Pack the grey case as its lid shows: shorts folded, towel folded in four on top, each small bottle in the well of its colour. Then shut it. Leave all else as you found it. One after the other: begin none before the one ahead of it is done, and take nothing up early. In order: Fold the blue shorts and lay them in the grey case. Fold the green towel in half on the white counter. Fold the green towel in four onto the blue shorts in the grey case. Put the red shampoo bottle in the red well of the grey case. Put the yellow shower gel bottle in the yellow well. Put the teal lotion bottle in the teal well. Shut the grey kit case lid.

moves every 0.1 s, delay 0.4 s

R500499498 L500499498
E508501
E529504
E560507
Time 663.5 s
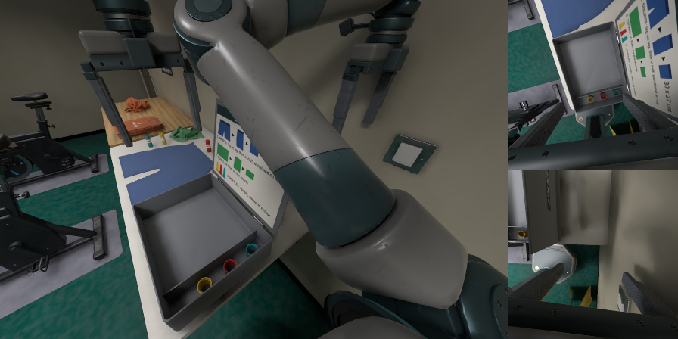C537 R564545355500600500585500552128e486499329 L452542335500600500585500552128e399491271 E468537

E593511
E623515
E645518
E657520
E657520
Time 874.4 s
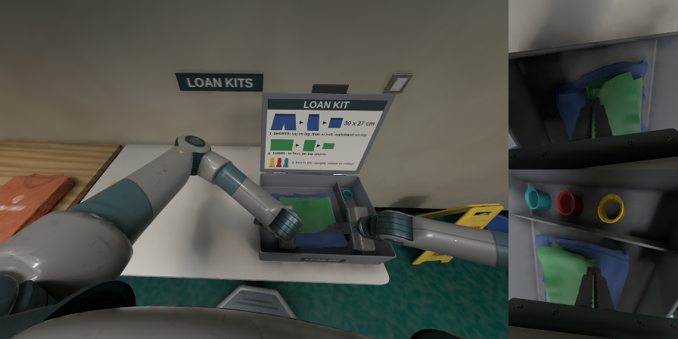C549 R577670318481592535498535407005e659579254 L534670319521592534502464593007e451590342 E507549

hold
L499499500
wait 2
R499499498500500500510 L499499498499500500503
R499499496499500500513 L499500497499500500511
R499499495 L499500495498500500500
R499499495498500499508 L499500495498500500508
R499499495 L499499495
R498499494498500500500 L499499494498500500500
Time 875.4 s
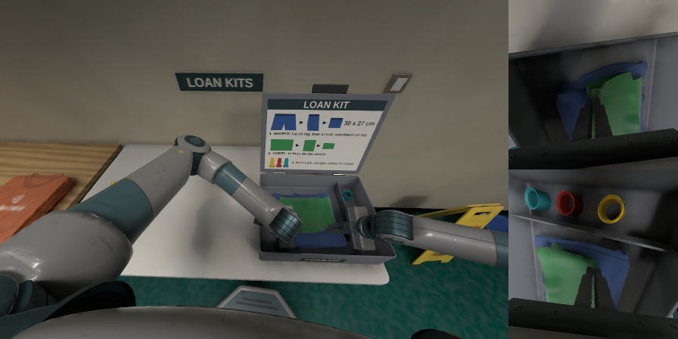C549 R577670318480592535497535406018e659579254 L534670319521592534502465594018e451589342 E507549

R498499493497500500500 L499499493498500500500
R499499491496500500500 L499499490496500500500
R499499490496500500500 L499499489496500500500
R499499489496500500500 L499499489495500500500
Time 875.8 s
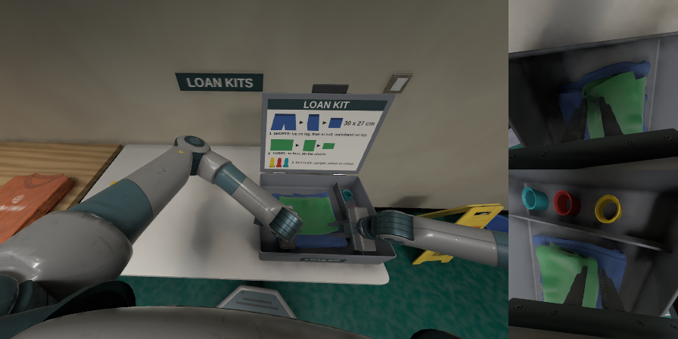C549 R577670316481592533498533406026e659579254 L534670318521592532502467594026e451590342 E507549

R499499489496500500500 L499499489496500500500
R499497489495500500500 L499497489496500500500
R498487491495500500500 L499488490496501500500
R498476492496500500500e503485502 L499477492496501500500
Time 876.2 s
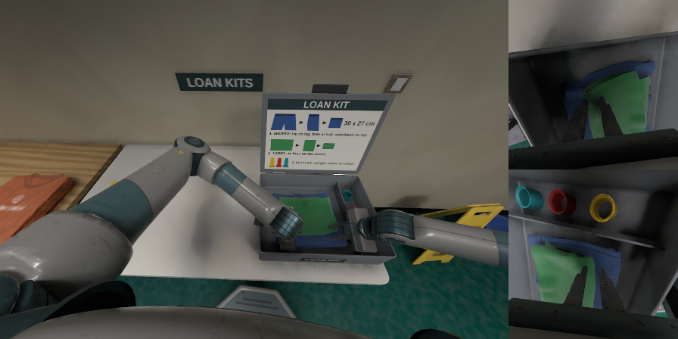C549 R577670313481594529497529404026e659579253 L534670315520594528502471596026e451590342 E507549

R498467493496500500500 L498468494496500500500
R499464494496500500506 L499464495495500500507
R499459499495500500500 L499459499495500500500e496470510
R499454504494500500506 L499454504494500500513
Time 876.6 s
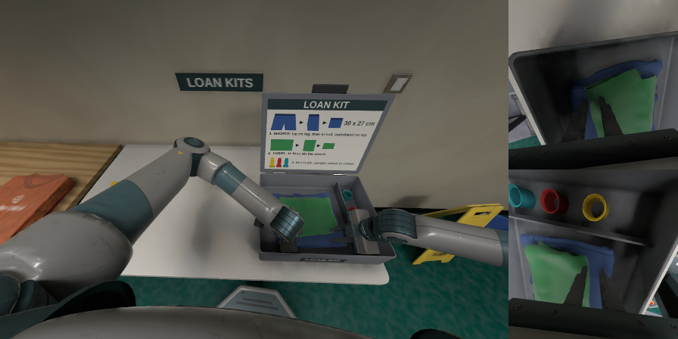C549 R577668310480595524497524403026e660576254 L534668311520595524503475597026e451589342 E507549

R499450508494500500500 L499449507494500500500
R499449508493500500506 L499449508494500500506
R499448508493500500500 L499448508494500500500
R499448508493500500506 L500448508494500500506
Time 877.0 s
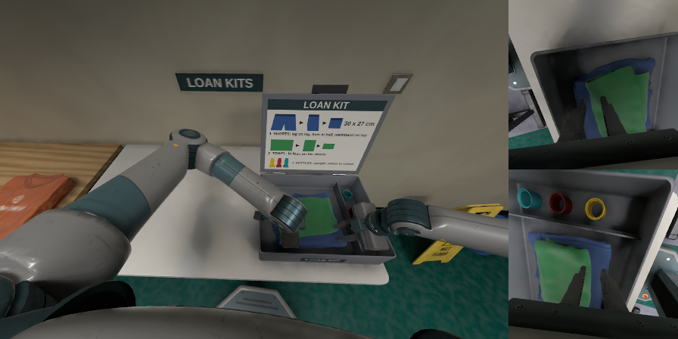C549 R577656309480596520497519402038e661570254 L534656310520596518503481598039e449580345 E507549

R499448508494500500500e497476516 L500448508493500500500
R499451507494500500500 L499451508494500500500e490468504
R499465505 L499466505496500500500e492476503
L499481502498500500500
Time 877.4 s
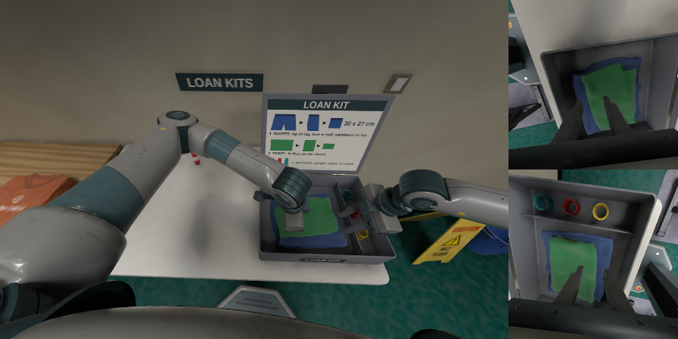C549 R577638312480597512497512401050e661563258 L534638313520597511503488599051e446568348 E507549

hold
R499499499
hold
hold
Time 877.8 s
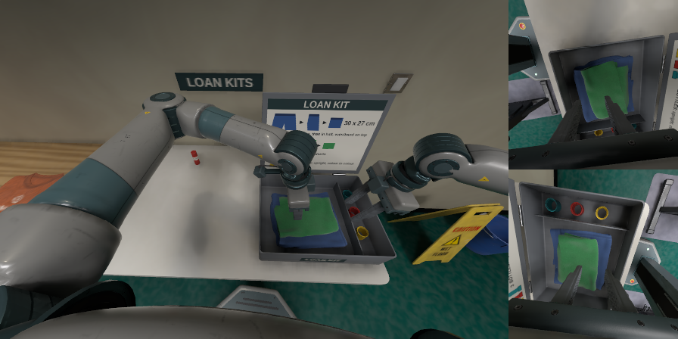C549 R577623314480598506497506400050e660556262 L534623316520598505503494600051e444559349 E507549

hold
hold
R498499500
hold
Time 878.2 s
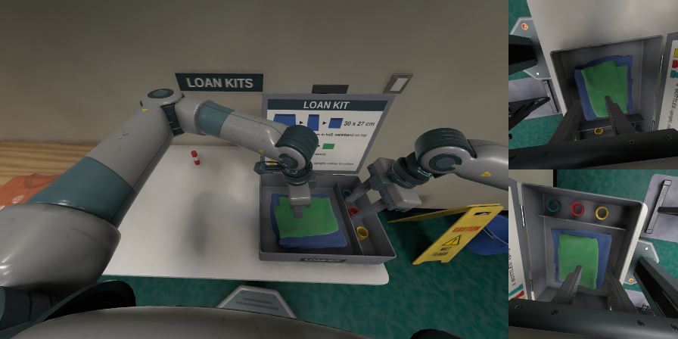C549 R577623314480598506497505400050e660556262 L534623316520598504503495600051e444559349 E507549

hold
R499499499
hold
hold
L484504504499500497500
